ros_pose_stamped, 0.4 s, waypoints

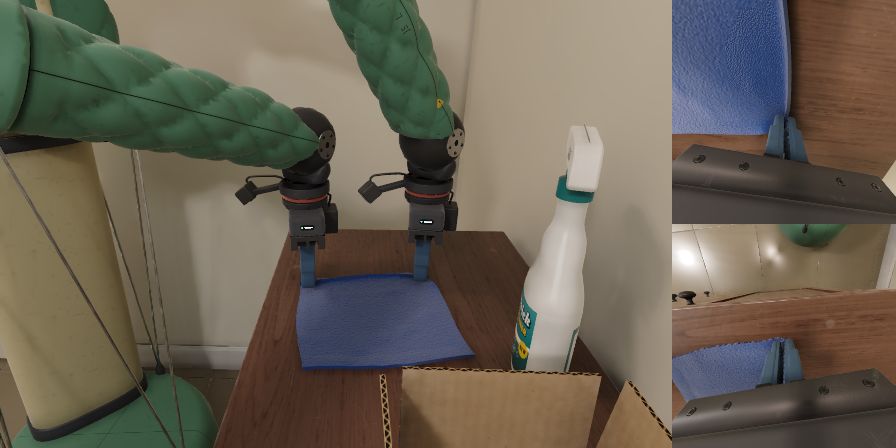R 547 238 816, 1 0 -100, -80 59 0, 5. L 650 379 815, 0 0 -100, -62 79 -1, 4. Camera 1011 -125 1159, -68 62 -40, 67 74 -1
right_pose: {position: {x: 0.5468, y: 0.2383, z: 0.8160}, orientation: {x: -0.450, y: 0.893, z: -0.001, w: 0.003}}
right_gripper: {position: 0.0046}
left_pose: {position: {x: 0.6504, y: 0.3788, z: 0.8154}, orientation: {x: -0.326, y: 0.945, z: -0.003, w: 0.000}}
left_gripper: {position: 0.0039}

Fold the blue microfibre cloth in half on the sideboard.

right_pose: {position: {x: 0.5495, y: 0.2375, z: 0.8135}, orientation: {x: -0.450, y: 0.893, z: -0.001, w: 0.002}}
right_gripper: {position: 0.0056}
left_pose: {position: {x: 0.6524, y: 0.3769, z: 0.8134}, orientation: {x: -0.326, y: 0.945, z: -0.002, w: 0.000}}
left_gripper: {position: 0.0059}
